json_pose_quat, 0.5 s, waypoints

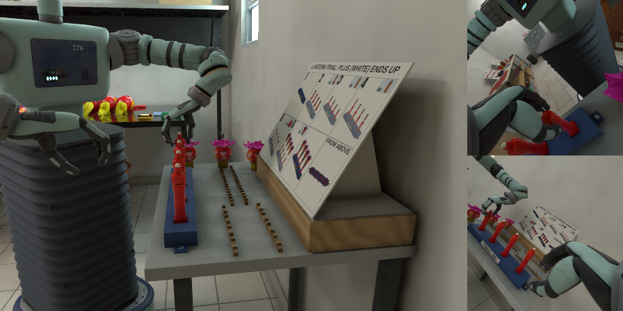R 622 -247 957, -2 45 -89, 47 79 39, 30, tips 13 18 105, 18 60 105, 4 61 105. L 456 103 901, 0 -1 -100, 60 80 -1, 32, tips 16 -17 104, 17 -62 105, 3 -62 105. Base. Camera 1096 -492 1107, -58 76 -28, 79 61 0
{"right": {"position": [0.622, -0.247, 0.957], "rotation": [0.065, -0.235, -0.944, -0.222], "gripper": 0.030, "thumb": [0.013, 0.018, 0.105], "index": [0.018, 0.060, 0.105], "middle": [0.004, 0.061, 0.105]}, "left": {"position": [0.456, 0.103, 0.901], "rotation": [0.001, -0.315, -0.949, 0.003], "gripper": 0.032, "thumb": [0.016, -0.017, 0.104], "index": [0.017, -0.062, 0.105], "middle": [0.003, -0.062, 0.105]}, "base": [0.000, 0.000, 0.000]}

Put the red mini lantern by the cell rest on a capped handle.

{"right": {"thumb": [0.013, 0.017, 0.105], "middle": [0.004, 0.060, 0.105]}, "left": {"position": [0.457, 0.103, 0.917], "rotation": [0.002, -0.305, -0.952, 0.008], "gripper": 0.037, "thumb": [0.013, -0.015, 0.104], "index": [0.017, -0.064, 0.105], "middle": [0.004, -0.064, 0.105]}}
